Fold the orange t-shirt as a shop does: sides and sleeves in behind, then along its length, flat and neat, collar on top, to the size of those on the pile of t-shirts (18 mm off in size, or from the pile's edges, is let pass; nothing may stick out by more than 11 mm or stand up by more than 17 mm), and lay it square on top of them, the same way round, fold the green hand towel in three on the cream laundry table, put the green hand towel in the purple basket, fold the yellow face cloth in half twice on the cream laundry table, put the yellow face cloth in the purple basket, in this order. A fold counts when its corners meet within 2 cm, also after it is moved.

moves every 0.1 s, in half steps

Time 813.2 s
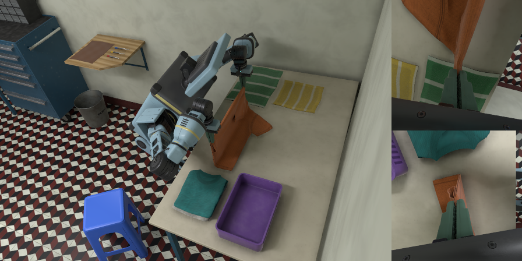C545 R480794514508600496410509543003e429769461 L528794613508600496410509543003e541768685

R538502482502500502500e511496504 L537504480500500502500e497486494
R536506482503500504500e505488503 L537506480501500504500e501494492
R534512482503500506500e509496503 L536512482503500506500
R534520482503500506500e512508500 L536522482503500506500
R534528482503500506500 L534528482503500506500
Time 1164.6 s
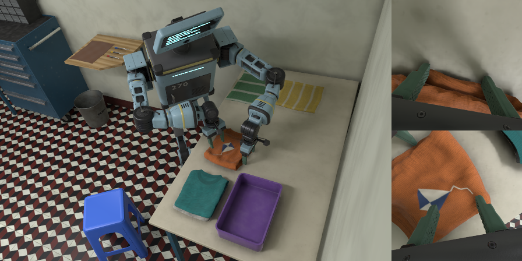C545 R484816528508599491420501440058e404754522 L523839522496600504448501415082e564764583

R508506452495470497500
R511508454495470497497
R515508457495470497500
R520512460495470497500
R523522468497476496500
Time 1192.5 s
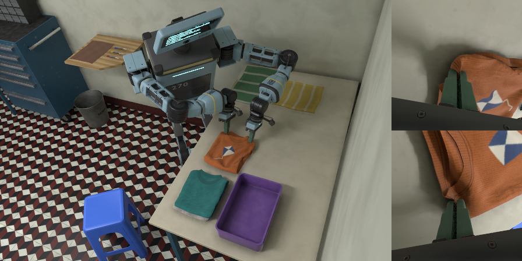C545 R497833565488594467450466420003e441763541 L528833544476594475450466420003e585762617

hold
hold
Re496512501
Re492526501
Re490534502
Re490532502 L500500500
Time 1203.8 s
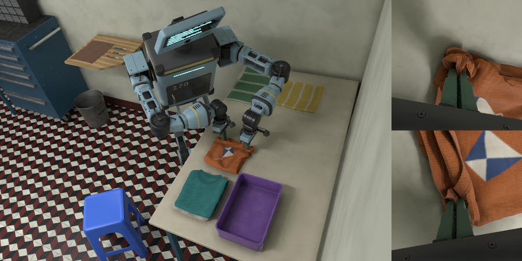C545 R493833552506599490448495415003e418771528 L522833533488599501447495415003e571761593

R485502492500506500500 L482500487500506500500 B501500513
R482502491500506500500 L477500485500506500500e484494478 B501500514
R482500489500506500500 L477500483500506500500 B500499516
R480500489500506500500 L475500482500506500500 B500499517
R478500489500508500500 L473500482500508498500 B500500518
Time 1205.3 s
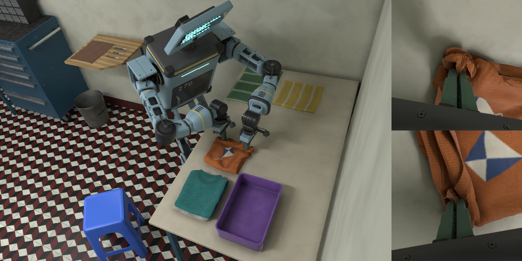C545 R493833552506599490447495415003e426771515 L522833533488599501447495415003e562763599

R471500486500508500500 L464500478500508500500 B500500524
R471500484500510500500 L464500476500508500500 B501500524
R471502484500510500500 L466502475500510500500 B501500524
R473502486500510500500 L466502477500510500500 B500499524
R473500486500510500500 L466500477500510500500 B500499523
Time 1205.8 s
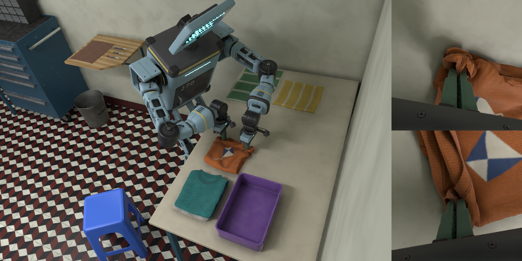C545 R493834553506599490447494415003e429771510 L522833533488599501447495415003e556764602

R473500486500508500500 L466500477500508500500 B501500522
R473500486502508500500 L468500477500508500500 B501500522
R475502486500508500500 L472502478500508500500 B500500521
R478500487500508500500 L470500481500508500500 B500500520
R478500489500508500500 L471500482500508500500 B500500519
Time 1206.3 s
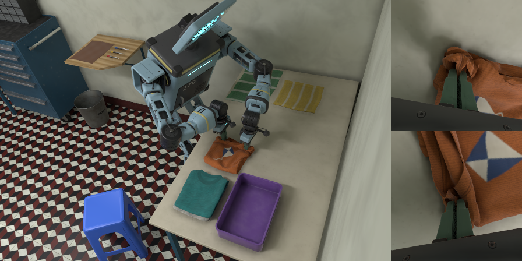C545 R493833553506599490447495415003e432771506 L522833533488599501448495415003e551764604

R480500489500506500500 L475500482500508500500 B500500518
R480500489500506500500 L477502483500506500500 B500500516
R482500491500506500500 L477502485500506498500 B501500515
R482500491500506500500 L479500485500506498500 B501499514
R485500492 L482500487500504500500 B500499513
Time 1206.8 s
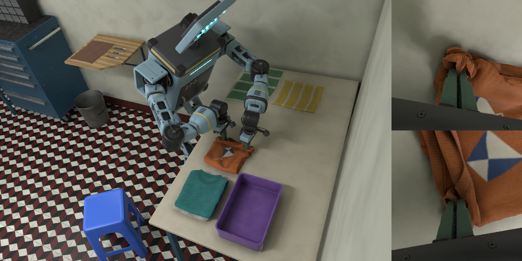C545 R493833552506599490448495415003e435771503 L523833533489599501447495415003e547764606

R487500492500504500500 L484500488500504500500 B500500511
R489500494500504500500 L484500490500504500500 B500500510
R493500495500504500500 L490502491 B500500508
R493502495 L493502493500502500500 B500500506
L493500495 B500500505
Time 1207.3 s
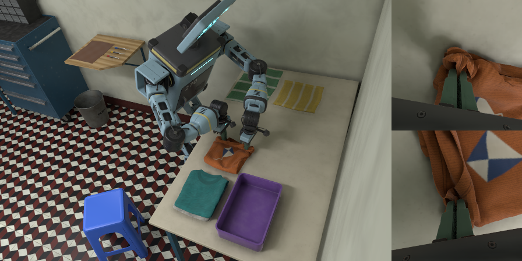C545 R493834552506599490448495415003e436771502 L523833533488599501448495415003e544765607

R498500498 L496500499500502500500
B500500501
hold
R500500500
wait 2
R500504498502500500500 L500504498502500500500
R498508498504500497500 L497508496504500497500
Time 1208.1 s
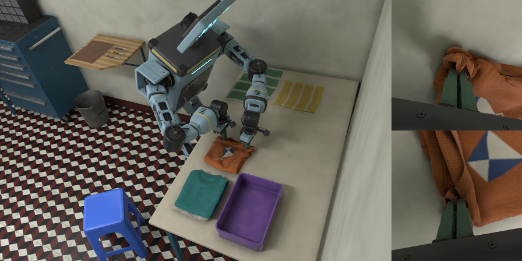C545 R493834552506599490448495415003e436771502 L523834533488599501448495415003e544765606

R498510498504502497500 L495510497506500497500
R497510496504502497500 L497510496504500497500
R497512496506500497500 L499512496504500497500
R498512498 L497512496504500497500
R498508498502500500500
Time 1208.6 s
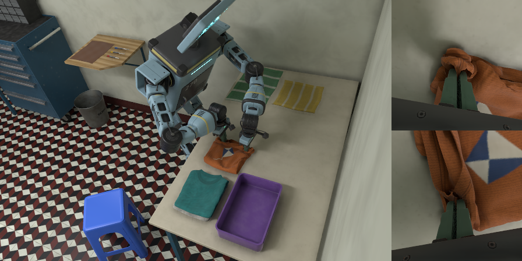C545 R493836552509599494448500415003e433772501 L522836532491599505448499415003e539766604

R500504498
hold
hold
hold
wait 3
R503502506 L505506507
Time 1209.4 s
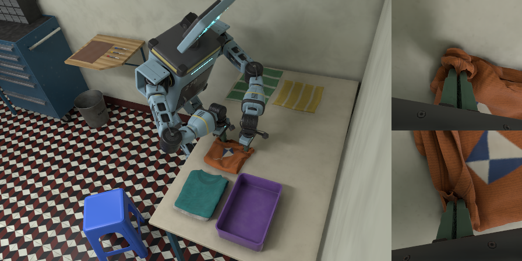C545 R493836552509599494447500415003e432772501 L522836532491599505447500415003e539766604

R509502515 L511506516
R516504526 L517506528502500500500
R522502533 L524504535
R525502541500498500500 L529504542502498500500
R527504544 L530504548
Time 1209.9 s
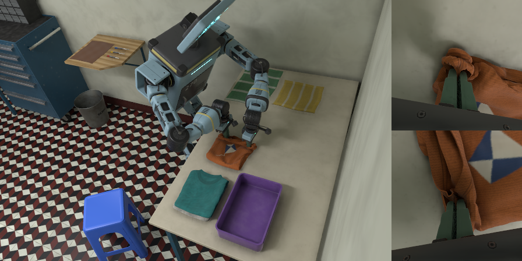C545 R498836560509599494448499415003e440774504 L527836541491599505448499415003e548765610

R528504546502498500500 L530504550502498500500
R528502546502498500500 L532504547
R528502546500498500500 L532504547502498500500
R530502546500498500500 L530504550
R530504546 L530504550500496500500
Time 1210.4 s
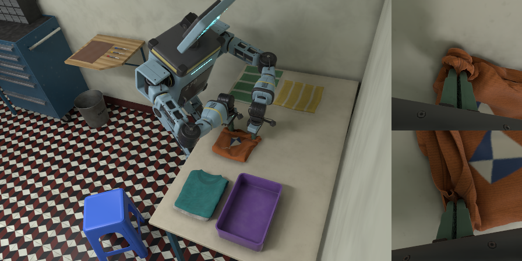C545 R505836572509599495449500414003e453777512 L534836553491599505449500414003e559765621

R528504546502498500500 L532504547
R527502544 L532504547
R527502544500496498500 L532504549502498498500
R530504546 L530504550
R530504546500498500500 L530504550502498500500
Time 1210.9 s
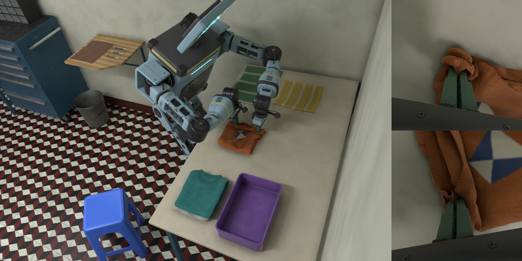C545 R512837584509599495451500413003e464778521 L542836566491600504451499413003e568764634

R528502546 L532504547
R528502546502498500500 L532504547502498500500
R530502546 L530504548
R530504546500498500500 L532504547502498500500
R530504546500498500500 L532504547
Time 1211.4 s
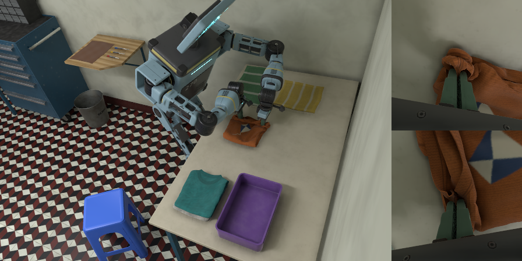C545 R520837596509599495453500412003e473779531 L550836578491599505452500412003e573763646

R530502546 L530504550500498500500e516490548
R530502546500498500500 L530504550500498500500
R529504544 L532504547502498500500
R527504542502498500500 L529506544502498500500
R525504539502498498500 L527504540
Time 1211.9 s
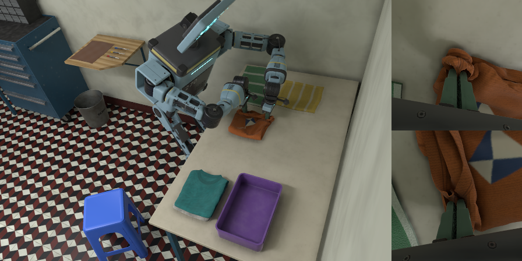C545 R527836607509599495454500411003e481779543 L557836590490599504454499411003e577761659

R519504529 L521504531502498500500
R514502522500498500500 L516504524
hold
R503504506
hold
hold
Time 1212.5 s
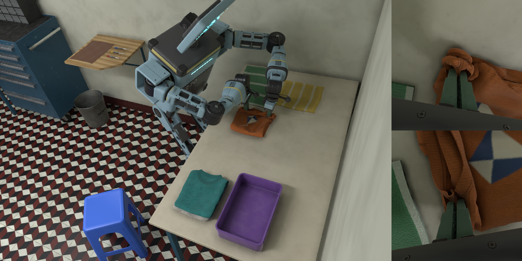C545 R529836611509599495455500411003e483778548 L560836594490599505454500411003e577761664

L503504504
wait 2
R500494502 L503496504
R503484504 L503486506
R503470504 L503472506
R501460504 L501462504
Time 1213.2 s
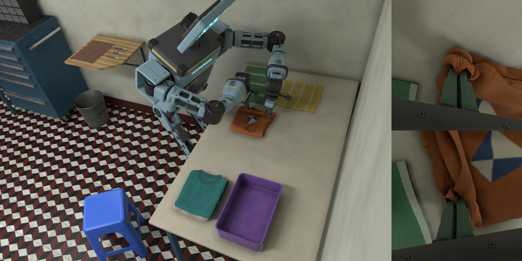C545 R530833612509599495455500411003e484777548 L560833595490599505455500411003e578759665

R498454502e506484499 L498456502
R498452502e506484499 L500452500
R498452498e505480495 L497452496
R495452493502500500500e502480488 L495452493502500498500
R490452486e497482480 L491454485
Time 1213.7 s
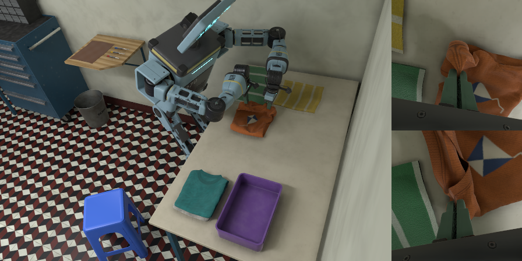C545 R529820611509599496454501411003e485772546 L560820594491599505455501411003e578753666

R487454480502502498500e494480475 L488454478502502500500
R486456476e493468469 L487456472504502499500
R483456472502500500500e492456463 L485456470
R483456470502500500500e490462463 L483458468
R481460471e486474466 L483460468502502500500
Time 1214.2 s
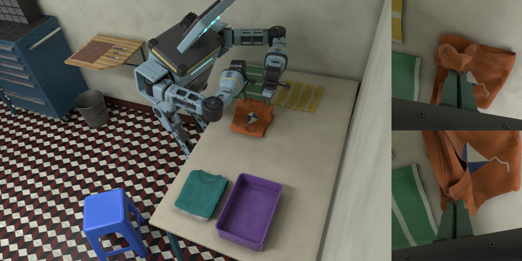C545 R525807604511599497454503411003e483763538 L556807587492599507454502411003e577748657

R481464471502500500500e484468464 L485462468
R481464471504500499500e482456462 L484462466502500498500
R481464469 L482464466504500497500
R480462467502500500500 L482462466504500497500
R478466465502500498500 L482466464
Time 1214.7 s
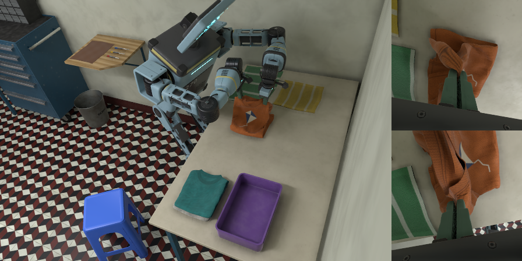C545 R520797596512599500454505412003e478755528 L552797577493599509453505412003e574742646

R478466465504500497500 L482468462502500500500
R478470463 L479470461504500497500
R477472461502500500500 L479472461
R477478459502500500500 L479478459502500498500
R477484459504500499500 L479482459502500500500
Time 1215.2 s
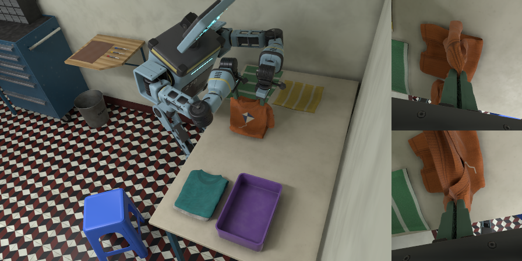C545 R514789585513599502453508412003e469752518 L546789567495599512454508412003e569738634

R477488459 L477488459504500499500
R477490459502500500500 L477492459504500497500
R477492459502500498500 L477494457
R477494457504500497500 L477494457502500498500
R476496455504500499500 L474494456504500497500
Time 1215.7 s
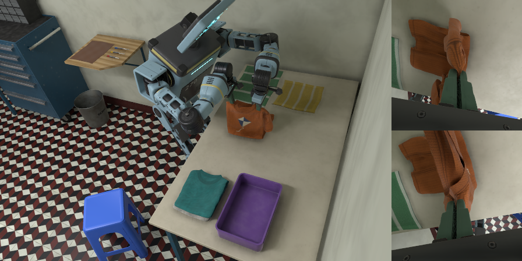C545 R508787574515599505454511412003e458752509 L540787555496599514454511412003e561736621

R476496455 L474494456
R477496457502500500500 L477496459502500500500
R478498463 L480498463502500500500
R483498470502500500500 L483500470502500498500
R489500480502500500500 L488500478
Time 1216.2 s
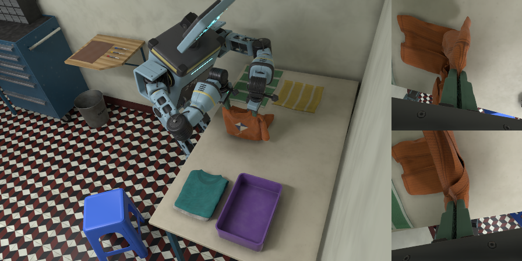C545 R502786563515599507454513412003e445754502 L534786544497599517454514412003e550736610

R494500491 L494500489
hold
hold
hold
hold
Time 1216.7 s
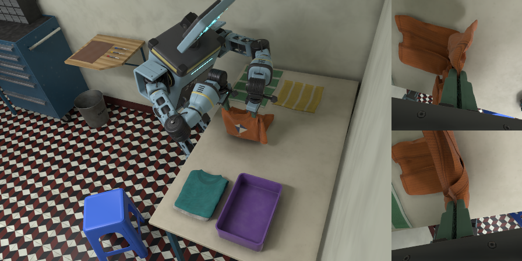C545 R501786562515599507454514413003e444754502 L534786543497599517454513412003e548736609

hold
hold
hold
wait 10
R502500500 L502500502
R502500502 L505500503 B500500498
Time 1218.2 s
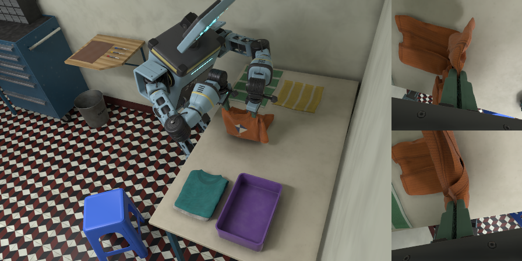C545 R501786561515599507453514413003e444754502 L534786543497599517454514412003e549736609

R505500503500498500500 L507500505502498500500 B500500496
R505500505 L507500507 B500500494
R507500507500496500500 L510500511500496500500 B500500493
R510500509 L512500512500496500500 B500499491
R512500510502496500500 L512498514500496500500 B501499490
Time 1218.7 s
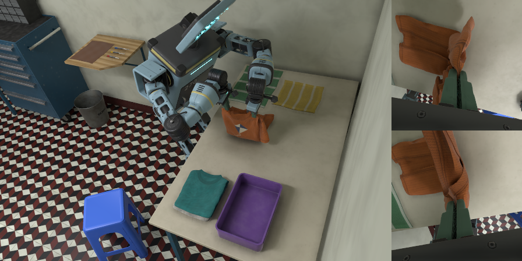C545 R501786562515599507453514413003e443754502 L534786543497599517454514412003e550736609

R512500510502494498500 L515500516500496500500 B501500488
R514500512500494500500 L519500517500494500500 B500500487
R516500514500494500500 L520500521502494500500 B500499485
R517500515500494500500 L520498523500494500500 B500499484
R517500515500494500500 L522500523500494500500 B501500483
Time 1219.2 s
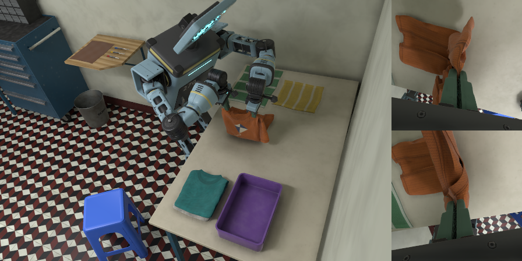C545 R501786561515599507453514413003e441754504 L534785543497599517454514412003e555736608

R519500517500492500500 L525500526500492500500e527492528 B501500482
R521500519500492500500 L527500528502492500500 B501499480
R521500519500492500500 L527498528502492500500 B500499479
R521498519500490498500 L525500528500490500500 B500499478
R524500520502490498500 L528500532500490500500 B501499478
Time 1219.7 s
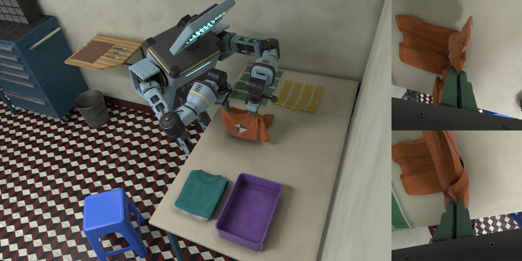C545 R501786561516598507454514412003e438753507 L534785543497599517454514412003e560735606

R524500522502492500500 L532500533500492500500 B501499478
R524500520500492500500 L531500531502492500500 B501499477
R524500522500490500500 L530500532502490500500 B501499476
R524500522500490500500 L530500534500490500500 B500499476
R524500522500490500500 L532500533500490500500 B500499476
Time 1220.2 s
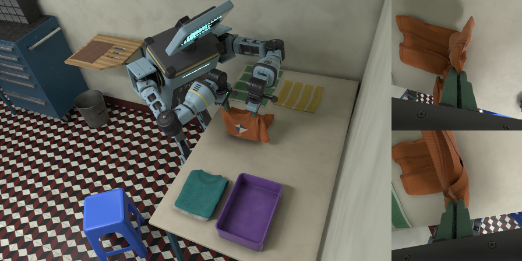C545 R501786561516598507454514413003e435753510 L534786543497599517454514412003e566735604

R524500524500490500500 L532498533500490500500 B501500476
R526500522500490500500 L531500531500490500500 B501500476
R526500520500490500500 L531500531502492500500 B501499476
R524498522500490500500 L530500534502492500500 B501499476
R522498523500492500500 L528500532500490500500 B500499476
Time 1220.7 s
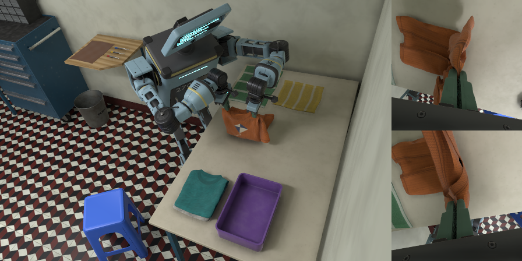C545 R501786561516599507454514412003e432752515 L534786543497598517453514413003e570736601

R524500520500492500500 L530500532500490500500 B500499477
R524502520500490500500 L530500532500490500500 B501499478
R521500519502490500500 L529500528500492500500 B501499479
R521500517502492500500 L527500526502492500500 B501499480
R519500519500492498500 L525498526502492500500 B500499481
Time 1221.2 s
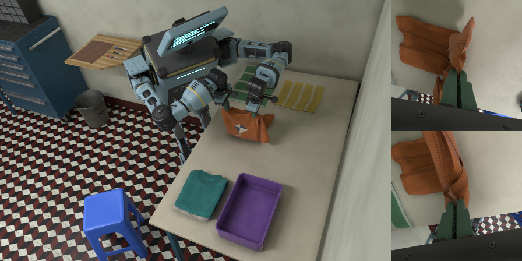C545 R501786561516598508454514413003e428752519 L534786542497598518454514412003e574736599

R519500519500492498500 L525498526500494500500 B500500481
R519500517500494500500 L522500525500494500500 B500500482
R516500514500494500500 L522500521500494498500 B501500484
R514500512500494500500 L519500519500494500500 B501499486
R514500510500496500500 L517500517500494500500 B501499487
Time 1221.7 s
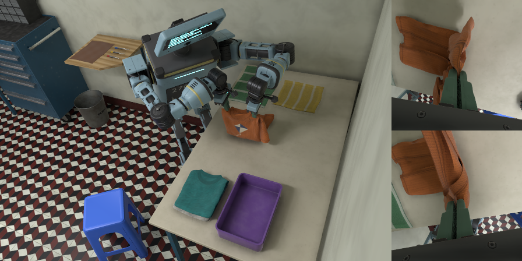C545 R501786561516598507453514413003e426751522 L534786543497598517453514413003e576737598

R512500512500496500500 L515500516e511496520 B500499488
R510500511500496500500 L512500514500496500500e509494517 B500500489
R510500509500496500500 L510500513500496500500 B500500491
R507500507500496500500 L510500509502496500500 B500500493
R505500503 L507500507 B500500495
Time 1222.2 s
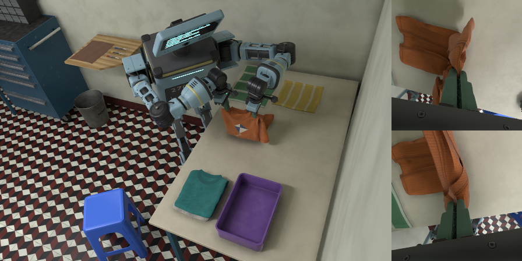C545 R501786561516599507454514413003e425751524 L534786542497598517454514413003e577736597

R502500502 L505500505 B500500497
R502500502 L503500504 B500500498
hold
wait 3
R497506494 L497506494
R492512487 L494512487
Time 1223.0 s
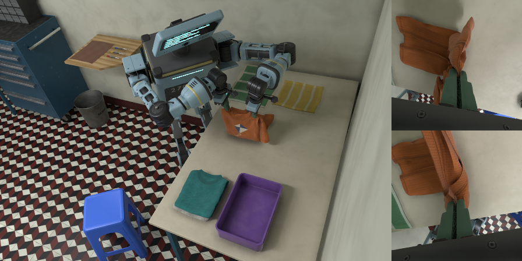C545 R501786561516599507453514413003e424751524 L534786542497598517453514413003e577737596

R488518478502500500500 L488518478
R485524472 L485522472
R483528468502500500500 L483528468502500498500
R480530467 L480532467
R480532467502498498500 L480534465
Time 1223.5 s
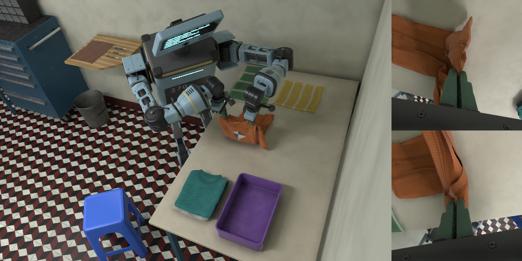C545 R497793553516598508453515413003e417756521 L529793535498598519453516413003e573739588

R480534467 L480534465502498500500
R480534467502500500500 L480534467
R482534464502500500500 L480532467
R482532464502500500500 L480534467500500498500
R482534466502500500500 L482534466
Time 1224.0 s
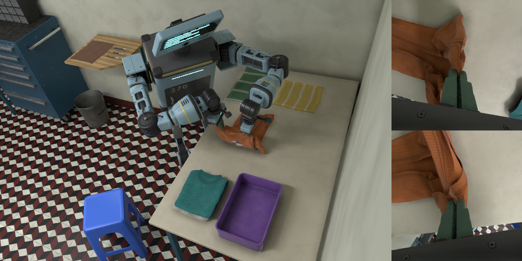C545 R492802544517598510454517413003e408761519 L524802525499598520454517413003e566744579

R480534467 L482534466
R480536467 L482536466500500500500
R483536468 L480536467
R483534468 L481536469
R481536469 L481536469500500500500
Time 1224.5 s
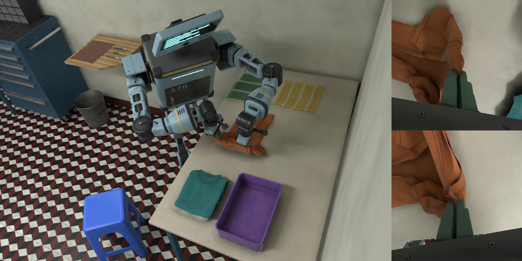C545 R487812535517598510454517413003e401766518 L519812516499598520454517413003e557749572

R480538467 L480536467
R483538468 L482536466
R483536468 L483538468
R485536470 L483540470
R483538468 L483538470
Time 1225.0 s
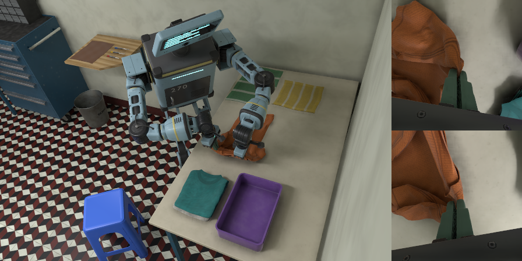C545 R482822526517598510454517413003e395770518 L515822507499598520454517413003e547755565

R483540470 L483540470498500500500
R485538470 L483540470
R486536474498500500500 L486538474
R488534478 L488532478498500500500
R491526481498500500500 L491526483
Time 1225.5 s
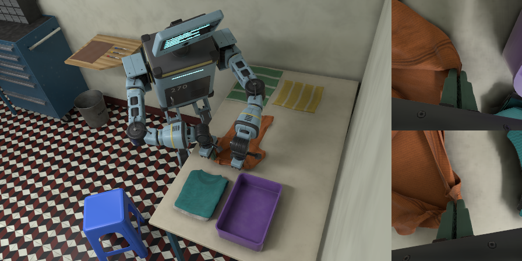C545 R478832518517598509454516413003e391774519 L511832500499598519454516413003e535761560

R494518487 L494518487
R495510495 L495510493
hold
R500500500
hold
hold
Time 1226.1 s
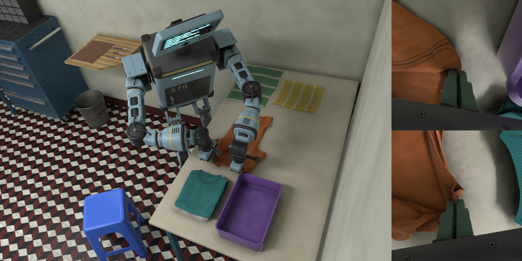C545 R477835517517598509454516413003e391775520 L510835498499598519454516413003e532763559

hold
R497506496 L497506496500500502500
R497510494500500500510 L497510492500500502510
R495508493500500500509 L495508493500500500509
R494502491500500500513 L496502490500500500520
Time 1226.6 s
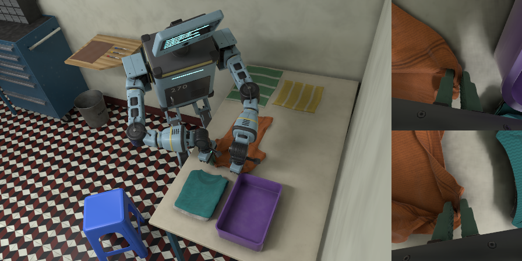C545 R476836515517598509454516413012e390776520 L509836497498598519453516413012e529764559

R494500489498500500500 L494500491498500500500
R494496489496500503513 L494498489496500501517
R494490489496500503500 L494490489496500503500
R496482490496500503500 L494482489496500503500
R495476495 L499476492496500501500
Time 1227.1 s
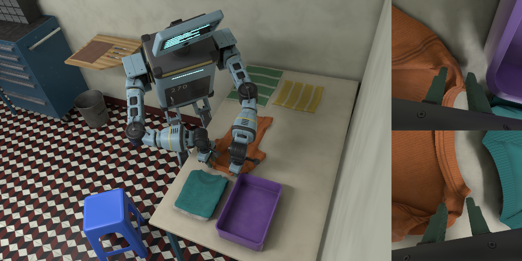C545 R475834513515599506454512412030e390774519 L507834494496599516453512412030e527763558

R498472502498500500500 L502472498496500501503
R497462509496500501500 L507462503496500503500
R498454512494500503505 L513452506496500503500
R498452514494500503500 L517450507494500503500
R497458521497500505500 L518458511494500503503
